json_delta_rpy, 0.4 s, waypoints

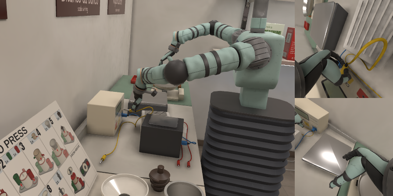R 437 -227 241, -31 21 -93, 95 1 -32, 76, tips 13 -6 104, 18 81 107, 3 84 105. L 534 131 88, 28 40 -87, -15 92 37, 3, tips 16 -27 90, 16 -49 91, 6 -38 52. Base. Camera 195 1316 574, 21 -93 -31, -97 -25 8

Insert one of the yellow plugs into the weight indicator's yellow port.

{"right": {"position": {"x": -0.1, "y": 0.1, "z": 0.1}, "thumb": {"thumb_x": 0.1, "thumb_y": 0.6, "thumb_z": 0.0}, "index": {"index_x": -0.3, "index_y": 3.4, "index_z": -1.6}, "middle": {"middle_x": 0.1, "middle_y": -0.1, "middle_z": -0.1}}, "left": {"position": {"x": 7.2, "y": 10.2, "z": -48.3}, "rotation": {"roll": 0.2, "pitch": -0.9, "yaw": -0.4}, "grip": 0.00, "thumb": {"thumb_x": 1.1, "thumb_y": -7.2, "thumb_z": -2.5}, "index": {"index_x": 0.9, "index_y": 7.8, "index_z": -4.7}, "middle": {"middle_x": 0.0, "middle_y": 0.0, "middle_z": -0.1}}, "base": {"forward": -0.1, "left": 0.0, "turn_left": 0.0}}
